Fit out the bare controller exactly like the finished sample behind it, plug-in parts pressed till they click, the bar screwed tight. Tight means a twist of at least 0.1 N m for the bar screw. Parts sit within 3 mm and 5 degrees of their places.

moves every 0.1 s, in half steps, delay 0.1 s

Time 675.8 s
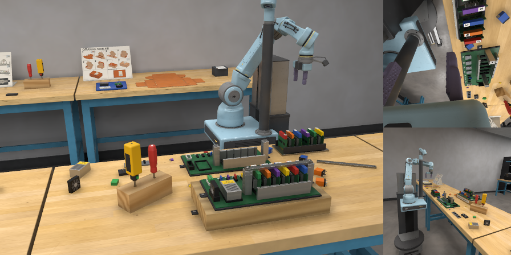C520 R626600675500600500524500403072e604543753

hold
Re490494497
Re478486491
Re470482487
Re475486490
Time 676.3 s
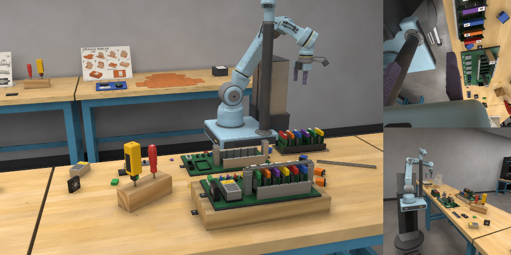C520 R626600675500600500524500403072e602542752

hold
hold
hold
B503500500
B512500500
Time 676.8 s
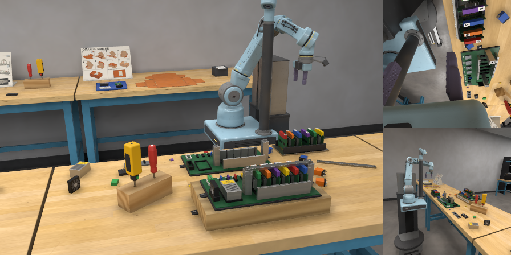C520 R626600675500600500524500403072e598540751

B525500500
B538499501
B548499501
B556499501
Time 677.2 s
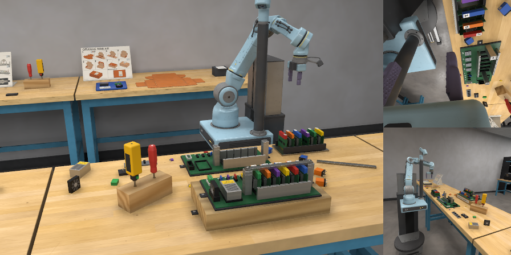C520 R617600673500600500525500403072e589540749

B560499500
B560499500
B557499501
B551499501
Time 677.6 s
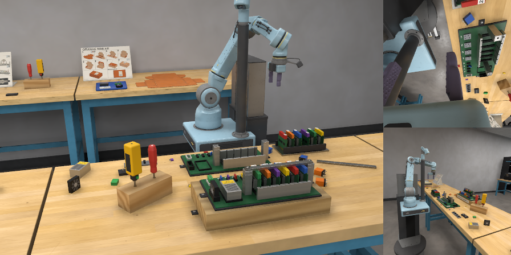C520 R592600667500600500525500403072e564540743

B543499501
B533500500
B520500500
hold
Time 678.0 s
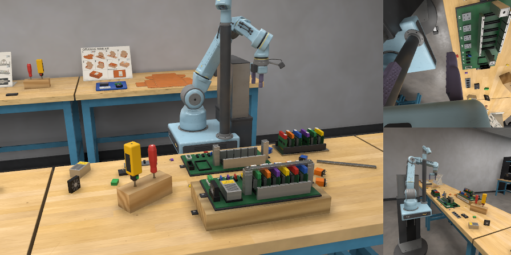C520 R573600663500600500525500403072e545540739

B500500504
B499500510
B500500518
B500500524
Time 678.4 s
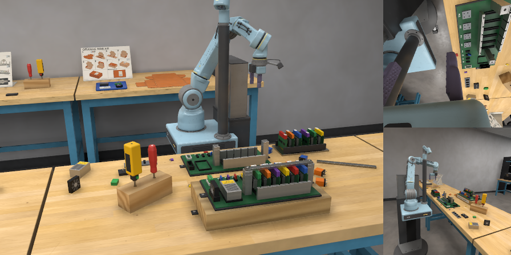C520 R572600663500600500526500403072e544540739

B501500531
B501500537
B501500543
B500500549
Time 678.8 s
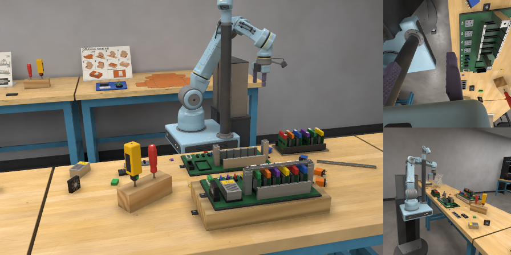C520 R578600668500600500533500406072e544540742

B500500555
B500500559
B500500564
B500500568
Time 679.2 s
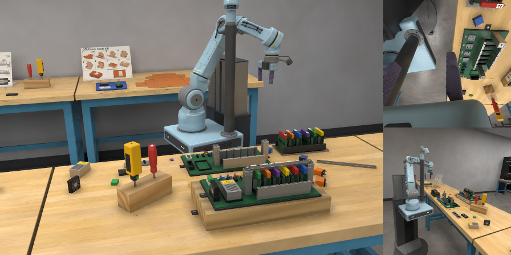C520 R590600682500600500550500413072e543540748

B500500572
B500500575
B500500578
B500500581
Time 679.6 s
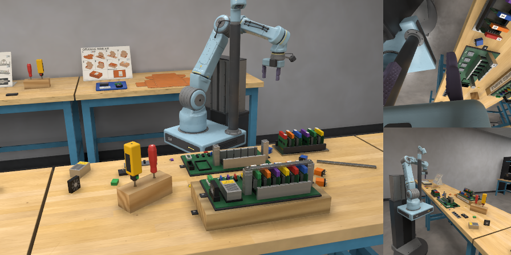C520 R601600701500600500567500426072e541540755

B500500583
B500500583
B500500583
B500500583
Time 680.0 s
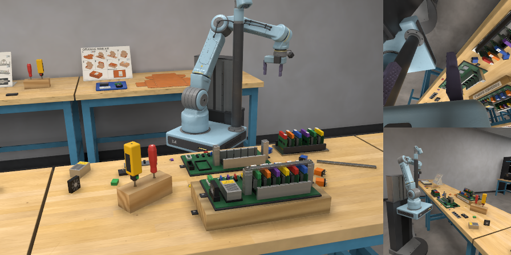C520 R608600725500600500583500445072e536540762

B500500584
B500500582
B500500582
B500500579
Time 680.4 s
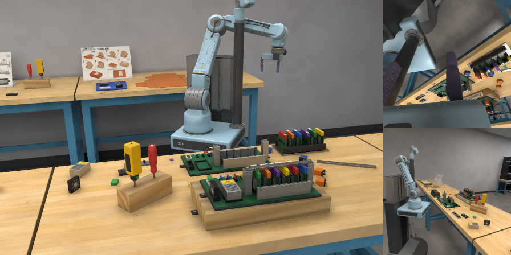C520 R609600750500600500595500468072e530540769

B500500576
B500500572
B500500569
B500500565
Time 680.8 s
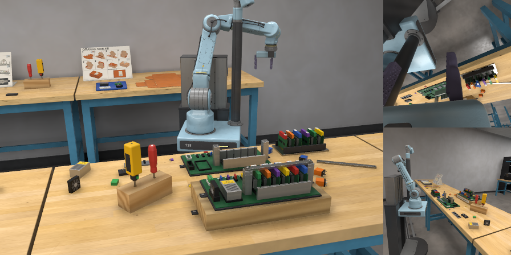C520 R604600773500600500600500491072e523540773

B500500560
B500500555
B500500550
B500500544
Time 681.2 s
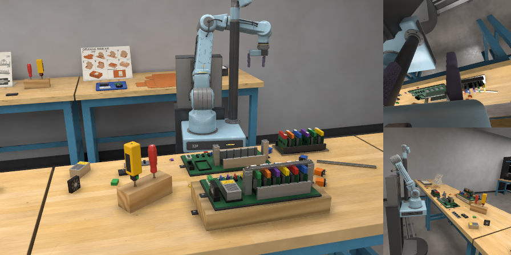C520 R596600790500600500600500509072e517540775

B500500538
B500500531
B500500525
B500500518
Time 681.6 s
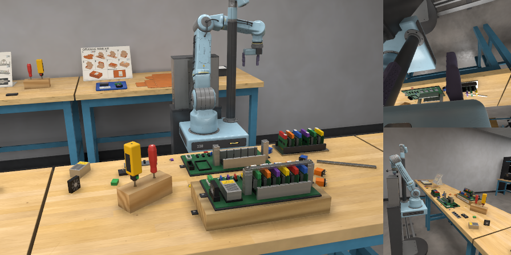C520 R590600801500600500598500521072e513540775

B500500512
hold
hold
hold
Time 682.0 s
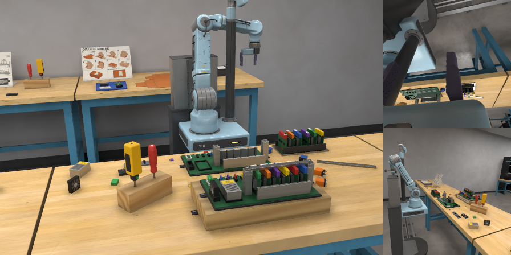C520 R587600804500600500597500525072e511540776

hold
R476486498496498499500
R451470494494496500500
R433460490491494499500e461474442
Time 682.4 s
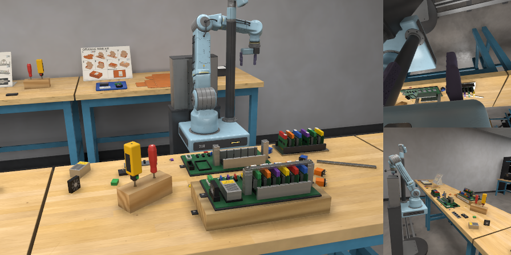C520 R586599803500600499597501525072e510539774

R426456488489492500500e461472431
R421454487489492500460e456480441
R422454489489494500460e441496472
R424454488489494498460e424514501
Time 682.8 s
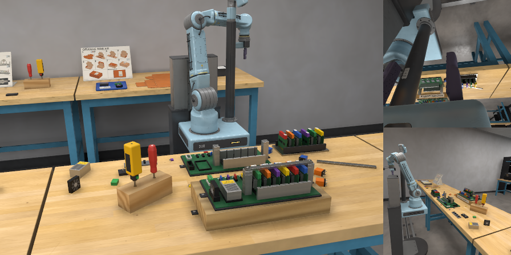C520 R570589801501600492595502531072e500534762

R417450487489494498465e415520504
R407446482489494498500e421514481
R403442477488494496500
R400440474490494495500
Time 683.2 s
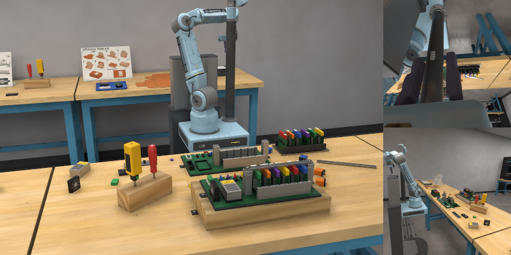C520 R552578798504599485594502535031e483537759

R400442467492496494500
R403446460495500491500
R408452449500506489500
R419462439506510487500
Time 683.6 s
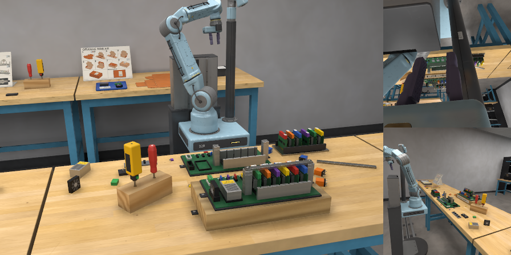C520 R533567792509598480593500538031e468540748

R441476427512516487500
R460490421518522490500e430540452
R482506411526528489500e429550467
R500520398532536489500e426562494
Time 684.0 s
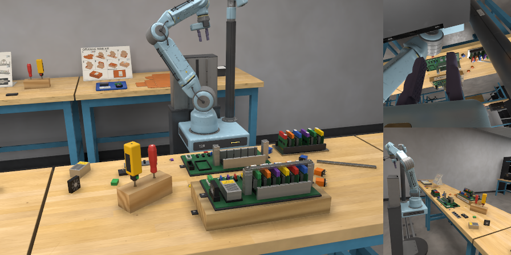C520 R517560776517598487596487527031e452547736

R514532394537542489500e436562524
R527538395537544491500e456548537
R536544396536546494500e478530541
R539546400533546497500e500510542
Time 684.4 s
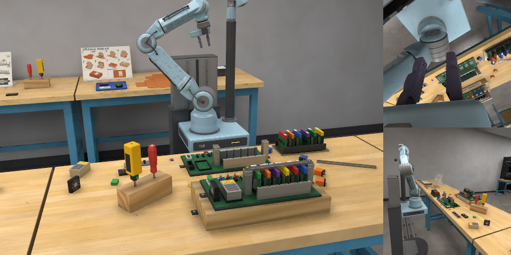C520 R520566753524597508597477493031e439559739

R542550401532548500500e518492545
R542550403530550502500e534476543
R542554401527554503500e552462539
R540556401523554507500e568450531
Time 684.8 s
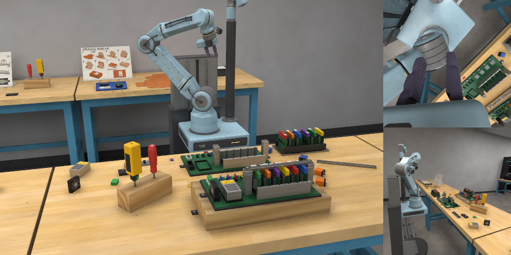C520 R529577732529593522588483455031e443558747

R537556400522556509500e583440520
R535556401521556512500e595436505
R530560396518556515500e605434491
R525562396513554514500e610436476
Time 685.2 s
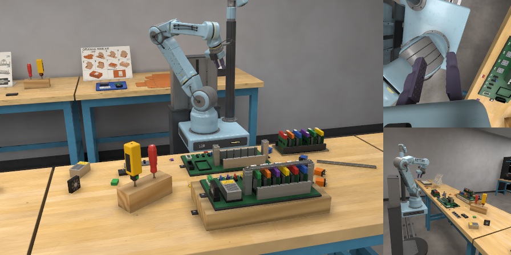C520 R537589710533591526563500422031e460545751

R518562394512554515500e610442464
R509562391508552516500e609450449
R498560391503548516500e602460441
R488558392500544513500e594470435
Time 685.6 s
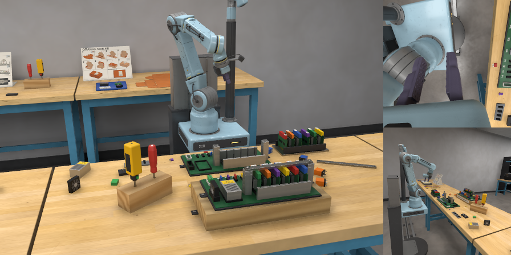C520 R541602688532592523527514405031e483533743

R475556392495538510500
R466554389493534509500
R455548395492528507500
R447548398489522504500
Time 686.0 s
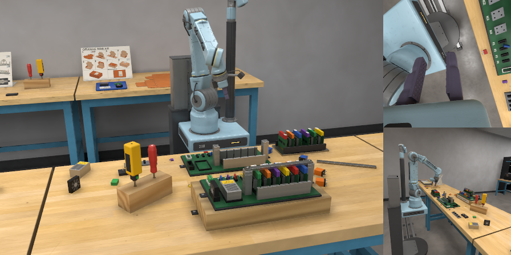C520 R537614664530595513498514401031e503528727

R442548400485518501500
R437552403485518501500
R435558410487518498500
R437566418489518498500
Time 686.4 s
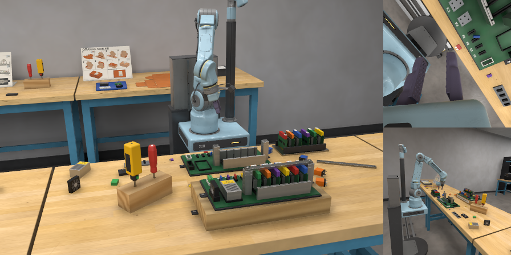C520 R525625643529596501483506402031e518529709

R450574435490516497500
R464580457492512496500
R479584478
R493582492498504501500
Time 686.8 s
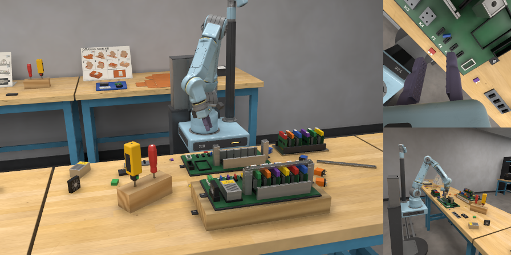C520 R516638630531595492473501404031e525536687

R500568500
R502552506
R501530504
hold
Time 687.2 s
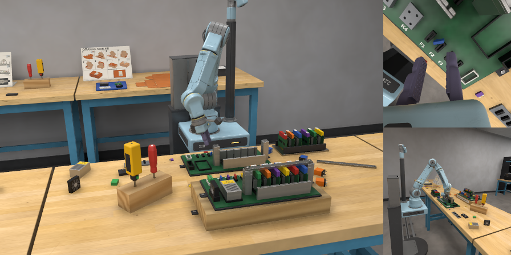C520 R514655628531595491470500405031e526543674

hold
R506518498499500496500
R514536497498502494500
R515540495
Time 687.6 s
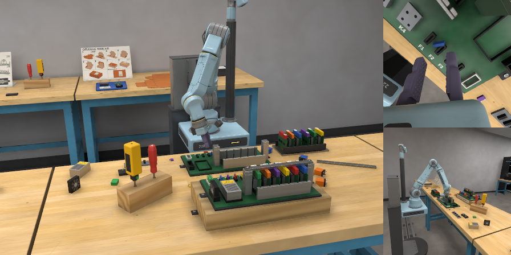C520 R515659629532594490470500405031e526544672

R512534498499500498500
R507522502
R504510505
hold
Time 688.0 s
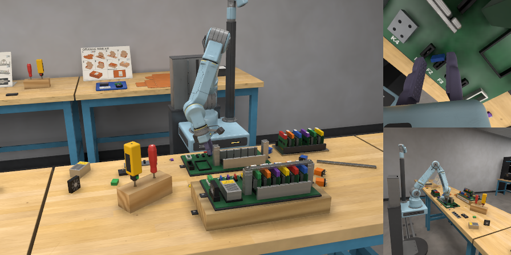C520 R518666628534593489470500405031e526548666

hold
R500498500500500500469
hold
R500500500
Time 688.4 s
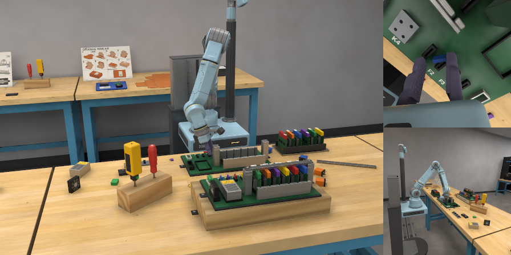C520 R518666629534593489470500405028e526548667

hold
hold
hold
hold
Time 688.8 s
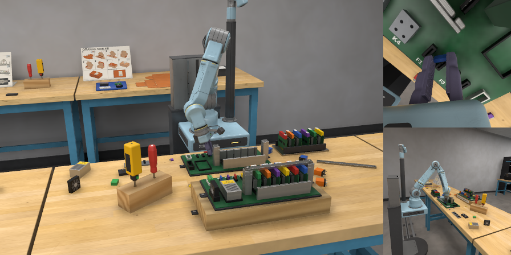C520 R518666629534593489470500405018e526548667

hold
R496484499500496500500
R489468500501488502500
R474468498502474506500
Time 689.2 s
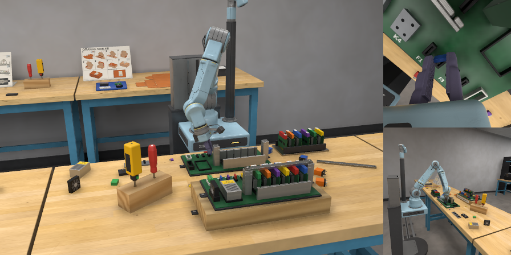C520 R517663629534594490472500404018e526547667

R463478496501460508500
R454482495501450508500
R452482496501448510500e489504493
R460490495501458508500e495506491
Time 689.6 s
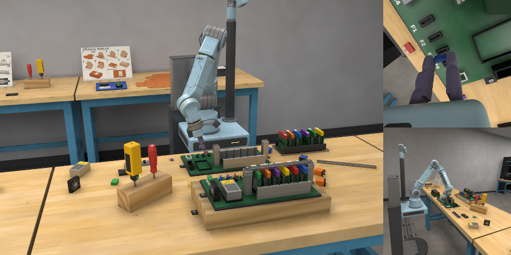C520 R509658628530595501504499400018e522545669

R473500497500470506500e494506489
R485514499499484504500
R496526499501494502500
R500520500
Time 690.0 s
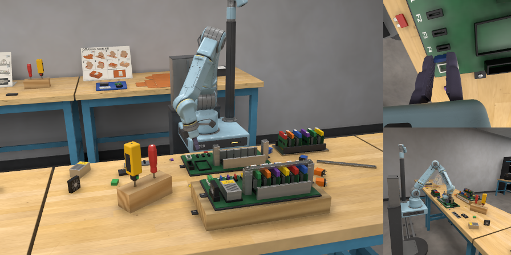C520 R504659627525597506523500403018e521547667

hold
hold
hold
R500504500
R500510500497500499500
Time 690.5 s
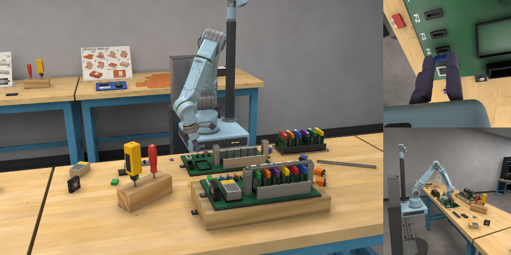C520 R503661627525597506523500403018e521548665

R500510500
R500508500
R502506499
R502508499
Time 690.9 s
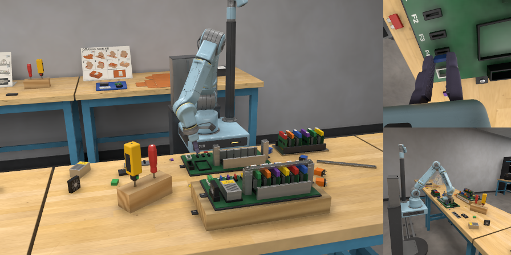C520 R503663627526596505523499403018e520549664

R500508500
R500508500
R500508500
R500510500
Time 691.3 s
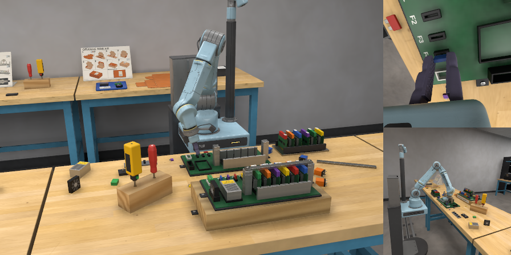C520 R504664627526596505523499403018e520550663

R500512500
R500514500
R500516500
R500516500
